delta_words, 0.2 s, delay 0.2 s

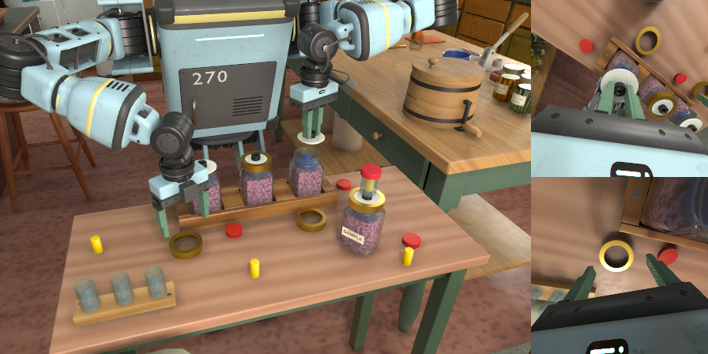R -174 556 690, 1 100 0, 75 -1 66, 89. L 111 434 880, 0 100 0, -78 0 -63, 19. Base. Camera 627, 0 54 84, 100 0 0

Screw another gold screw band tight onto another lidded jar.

R left 1 down 23 near 4 tipnear 1 ccw 5 L left 8 down 16 near 2 tipaway 0 close 10 B500500500
